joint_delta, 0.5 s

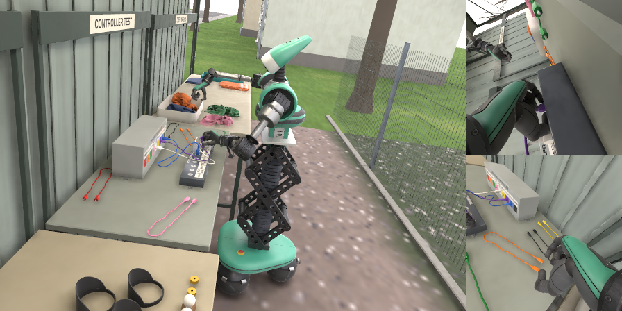R joints 64 79 -59 82 116 -67 -29, 488 -413 1035, -15 25 -96, 87 49 -1, 16, tips 17 25 107, 17 68 108, 6 44 75, -10 41 66, -21 39 60. L joints 37 35 -90 113 -53 -54 23, 421 -27 883, 95 15 -29, -19 97 -13, 13, tips 16 -28 107, 17 -67 108, 6 -44 72, -10 -41 64, -21 -39 56. Torso joints 315. Base. Camera 235 2073 1646, -1 -93 -36, -99 -4 13

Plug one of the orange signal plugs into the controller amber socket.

R500498500498500500499499t499500500i500500500m500500501r500500500l500500499 L516493581641702385436499t500500500i500500500m500501503r500500502l501500503 B500500500
